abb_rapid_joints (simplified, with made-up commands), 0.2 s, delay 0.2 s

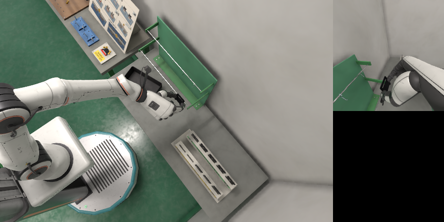R joints -3 19 123 98 -47 19, 681 -120 253, 67 -3 -74, -1 -100 2, 18, tips 21 38 177, 22 93 179, 9 63 94, -14 59 84, -31 58 76. Torso joints 578. Base. Camera 434 -340 1186, 18 22 -96, 79 -61 0
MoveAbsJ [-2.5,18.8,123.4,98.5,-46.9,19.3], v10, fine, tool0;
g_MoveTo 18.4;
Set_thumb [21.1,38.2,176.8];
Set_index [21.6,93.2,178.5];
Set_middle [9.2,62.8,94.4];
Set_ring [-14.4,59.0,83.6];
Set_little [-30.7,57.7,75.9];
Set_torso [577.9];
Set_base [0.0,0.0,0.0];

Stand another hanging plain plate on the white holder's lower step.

MoveAbsJ [8.0,24.5,131.0,67.0,-48.7,50.6], v800, fine, tool0;
g_MoveTo 3.2;
Set_thumb [21.4,44.2,175.7];
Set_index [22.4,87.9,177.1];
Set_middle [9.1,62.8,94.3];
Set_ring [-14.3,58.6,84.0];
Set_little [-29.9,57.1,76.7];
